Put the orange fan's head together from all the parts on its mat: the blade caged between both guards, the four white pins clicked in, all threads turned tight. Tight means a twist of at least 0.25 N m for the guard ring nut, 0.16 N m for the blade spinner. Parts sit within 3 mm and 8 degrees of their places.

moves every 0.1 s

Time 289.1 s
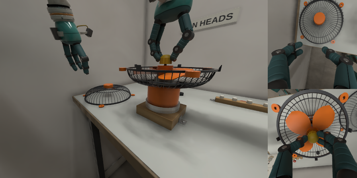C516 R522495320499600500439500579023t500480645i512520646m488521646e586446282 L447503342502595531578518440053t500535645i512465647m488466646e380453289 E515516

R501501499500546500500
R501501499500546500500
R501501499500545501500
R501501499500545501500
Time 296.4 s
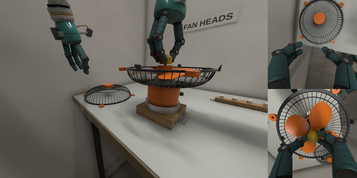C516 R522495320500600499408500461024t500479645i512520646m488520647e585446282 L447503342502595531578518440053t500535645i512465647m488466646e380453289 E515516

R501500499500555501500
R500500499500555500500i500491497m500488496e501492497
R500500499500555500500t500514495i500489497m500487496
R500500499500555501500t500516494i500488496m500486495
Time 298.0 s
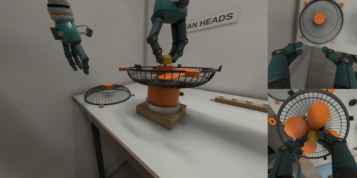C516 R521496320499600501595500532024t500479645i512520646m488520647e584432278 L447503342502595531578518440053t500535645i512465647m488466646e380453289 E515516

R500499500500551500500m500486496
R500499500500532500500t500517494
R501499500500512500500m500486495
hold
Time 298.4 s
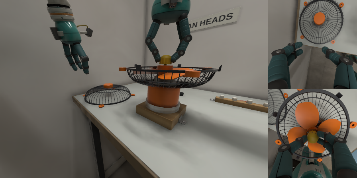C516 R521495320500600501599500483024t500479646i512520646m488520647e582429277 L447503342502595531578518440053t500535645i512465647m488466646e380453289 E515516

hold
Rt500513496i500491497m500490497
Rt500504499i500497499m500496499
Rt500499500i500501500m500501500
R500500499500496500500t500498500i500502500m500502500
R500500499500478500500t500497500i500504500m500504500
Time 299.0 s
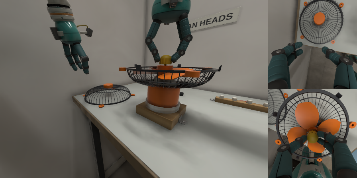C516 R521495320500600501599500485028t500476646i512521647m488521647e582429277 L447503342502595531578518440053t500535645i512465647m488466646e380453289 E515516

R500500499500458500500t500496500i500504500m500504500e504507502
R500500499500448499500t500495500i500506500m500507500
R500500499500446499500t500497499i500504500m500505499
R500501499500446500500e505511503
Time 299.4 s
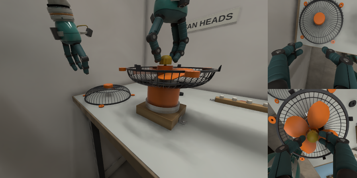C516 R521495320500600501585500552038t500472646i512526647m488527647e584433278 L447503342502595531578518440053t500535645i512465647m488466646e380453289 E515516

R500500500500446500500m500501500
R501500500500446499500
R501500500500446499500e502507502
R501500500500446499500
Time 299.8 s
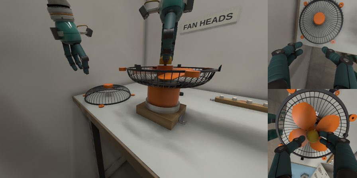C516 R522495320499600501523500597039t500472645i512527647m488528647e585437279 L447503342502595531578518440053t500535645i512465647m488466646e380453289 E515516

R500500500500446500500
R500501500499446499500
R501500501499445499500e499507503
R501500500500445499500
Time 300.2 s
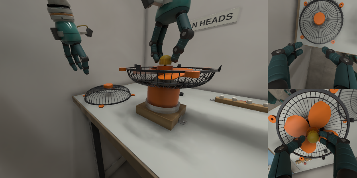C516 R522495320499600499446500584039t500472645i512527647m488528647e586441281 L447503342502595531578518440053t500535645i512465647m488466646e380453289 E515516

R501500500500446500500
R500500501500446500500
R500500501500446499500e498507503
R500500501500446499500
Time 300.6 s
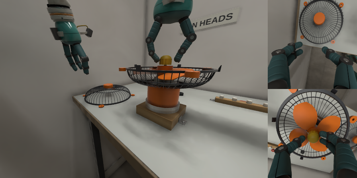C516 R522496320500600499402500520039t500472645i512527647m488528647e586445282 L447503342502595531578518440053t500535645i512465647m488466646e380453289 E515516

R499500501500446499500e498504502
R500501501499446499500
R500500501500446499500
R499499500500445500500e499506502
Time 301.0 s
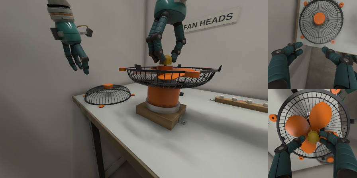C516 R522495321501600499417500444039t500472645i512527647m488528647e585448283 L447503342502595531578518440053t500535645i512465647m488466646e380453289 E515516

R499500500500445500500
R499500500500446499500e499503501
R499501500500446499500
R499500500500445499500
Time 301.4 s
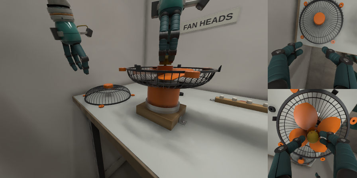C516 R522495321501600500483500401039t500472645i512527647m488528647e585450283 L447503342502595531578518440053t500535645i512465647m488466646e380453289 E515516

R500500500500449499500
R500500500500468500500
hold
hold
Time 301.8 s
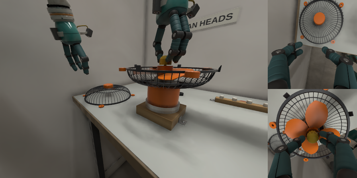C516 R522496321501600500531500405039t500472645i512527647m488528647e585452284 L447503342502595531578518440053t500535645i512465647m488466646e380453289 E515516

hold
Rt500504500i500495500m500494500
hold
Rt500504500i500495500m500494500
Rt500504500i500495500m500494499
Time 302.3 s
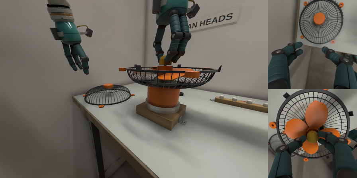C516 R522496321501600500531500405030t500475645i512523647m488523647e585452284 L447503342502595531578518440053t500535645i512465647m488466646e380453289 E515516

Rt500504500i500495500m500494500
Rt500504500i500495500m500494500
Rt500502499i500498499m500498499
R500500500500504500500t500508497i500494498m500494497e501497499
R500500501500521500500t500514495i500490496m500489496e500495499
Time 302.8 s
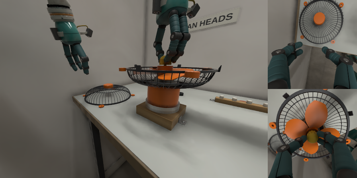C516 R522496320501600500529500404026t500477645i512520647m488520647e585451284 L447503342502595531578518440053t500535645i512465647m488466646e380453289 E515516

R501500501500539500500t500516494i500488496m500487495
R501500500500548500500m500487496
R501500500500551500500i500488496e501494498
R501499500500551501500t500515495
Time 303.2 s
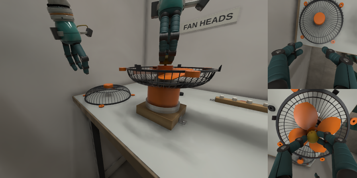C516 R522496321501600499465500406024t500479645i512519646m488520646e585449283 L447503342502595531578518440053t500535645i512465647m488466646e380453289 E515516

R501499500500551501500
R501500499500551500500e501494498
R501500499500551500500
R501500499500551500500
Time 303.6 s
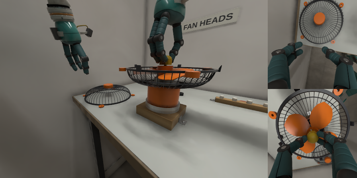C516 R522496320500600499411500455024t500479645i512519646m488520647e585447283 L447503342502595531578518440053t500535645i512465647m488466646e380453289 E515516

R501500499500551500500e502493497
R501500499500552500500
R501500499501552501500
R501500499501551501500e502492497
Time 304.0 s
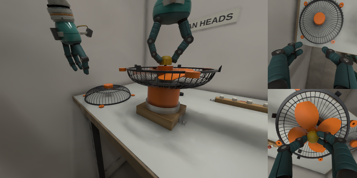C516 R522496320499600499404500529024t500479645i512520646m488520647e586445282 L447503342502595531578518440053t500535645i512465647m488466646e380453289 E515516

R501500499500551501500
R500500499500551500500
R500499499500551500500e500491497
R500500499500551501500
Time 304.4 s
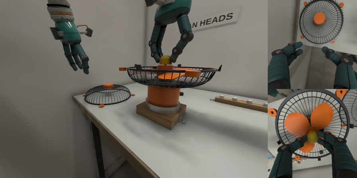C516 R522496320499600500450500586024t500479645i512520646m488520647e586441281 L447503342502595531578518440053t500535645i512465647m488466646e380453289 E515516

R500500499500551501500
R500499499500551501500e498490497
R500500500500551500500
R500500500500551500500
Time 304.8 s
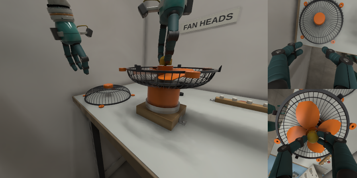C516 R522496320499600500522500598024t500479645i512520646m488520647e585438279 L447503342502595531578518440053t500535645i512465647m488466646e380453289 E515516

R500499500500551501500e499490496
R500499500500551501500
R500499500501551500500
R500499500500551500500
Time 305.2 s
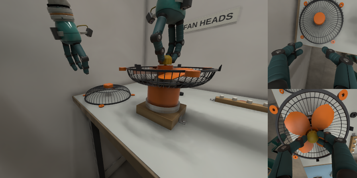C516 R521496320499600501583500556024t500479645i512520646m488520647e584434278 L447503342502595531578518440053t500535645i512465647m488466646e380453289 E515516

R500500500500551500500e494488497
R500500500500551500500
R500499500501548500500
R500499500501531501500
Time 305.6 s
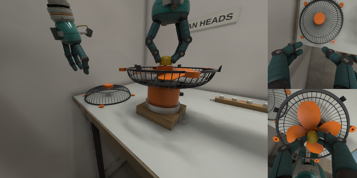C516 R521496320501600501599500486024t500479645i512520646m488520647e582430277 L447503342502595531578518440053t500535645i512465647m488466646e380453289 E515516

hold
R500499500500502500500
hold
Rt500511496i500491497m500490497
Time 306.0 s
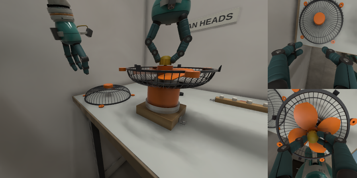C516 R521496320500600501597500476025t500478645i512520647m488520647e582429277 L447503342502595531578518440053t500535645i512465647m488466646e380453289 E515516

Rt500504499i500497499m500497499
Rt500499500i500501500m500501500
Rt500498500i500502500m500502500
R500500500500496500500t500497500i500503500m500503500
R500500500500479500500t500496500i500504500m500504500
R500500499499460499500t500495500i500506500m500506500e503505501
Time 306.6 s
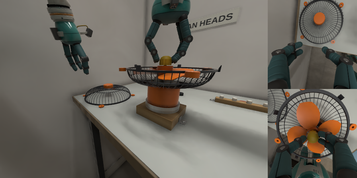C516 R521496320500600501600500497032t500474645i512524647m488524647e583430277 L447503342502595531578518440053t500535645i512465647m488466646e380453289 E515516

R501500499499451499500t500497500
R500500499500449499500t500498500i500503500m500503500
R500501499500448500500
R500500499500448500500e503509503
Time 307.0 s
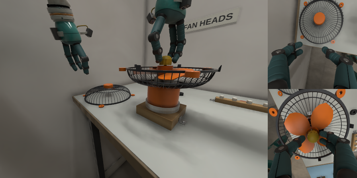C516 R521496320499600501575500566039t500472645i512527647m488528647e584434279 L447503342502595531578518440053t500535645i512465647m488466646e380453289 E515516

R501500500500448499500
R501500500500449499500
R501501500500449500500e502509503
R501500500499448500500
